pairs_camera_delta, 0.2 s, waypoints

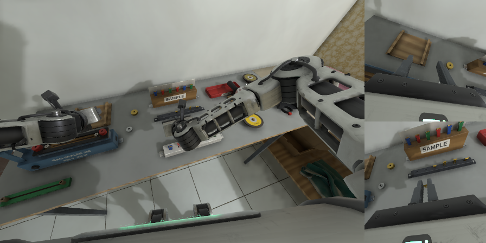R -38 -8 537, -25 -25 94, 95 -24 19, 11. L -372 -31 485, -35 -23 91, 91 -33 26, 60. Base. Head -6 52. Camera 517, 0 -62 -79

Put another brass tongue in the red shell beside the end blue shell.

R: position x=+18 y=+41 z=-36 rotation rx=-1.5 ry=+0.4 rz=-0.3 grip=-11 | L: position x=+0 y=+0 z=+0 | base forward=+0 left=+0 turn_left=+0.0
